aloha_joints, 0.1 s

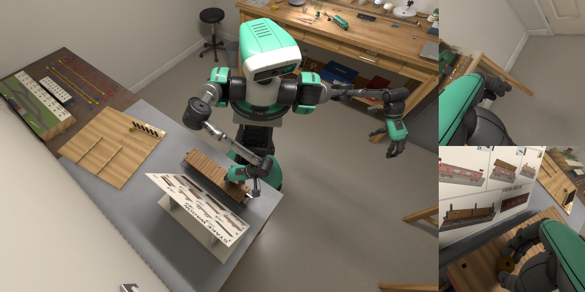R joints 122 10 -117 89 102 -108 162, 477 -80 936, -1 -5 -100, -5 -100 5, 19, tips 16 30 124, 24 65 125, 6 63 125, -10 43 56, -22 42 51. L joints 136 138 -85 131 78 -95 12, 240 539 1029, 0 0 -100, -90 -43 0, 96, tips 15 12 123, 21 -106 124, 4 -106 125, -13 -107 122, -28 -104 102. Torso joints 212. Base. Camera 844 -39 1826, -53 -13 -84, -16 99 -5
[2.374, 2.405, -1.476, 2.280, 1.368, -1.654, 0.217, 1.00, 0.015, 0.012, 0.123, 0.021, -0.106, 0.124, 0.004, -0.106, 0.125, -0.013, -0.107, 0.122, -0.028, -0.104, 0.102, 2.129, 0.178, -2.038, 1.552, 1.785, -1.881, 2.825, 0.19, 0.016, 0.030, 0.124, 0.024, 0.065, 0.125, 0.006, 0.063, 0.125, -0.010, 0.043, 0.056, -0.022, 0.042, 0.051, 0.212, 0.000, 0.000, 0.000]

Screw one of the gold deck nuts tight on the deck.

[2.374, 2.404, -1.477, 2.280, 1.368, -1.653, 0.218, 1.00, 0.015, 0.012, 0.123, 0.021, -0.106, 0.124, 0.004, -0.106, 0.125, -0.013, -0.107, 0.122, -0.028, -0.104, 0.102, 2.130, 0.175, -2.040, 1.551, 1.772, -1.877, 2.810, 0.05, 0.016, 0.032, 0.123, 0.023, 0.064, 0.125, 0.006, 0.062, 0.124, -0.010, 0.043, 0.056, -0.021, 0.041, 0.052, 0.212, 0.000, 0.000, 0.000]
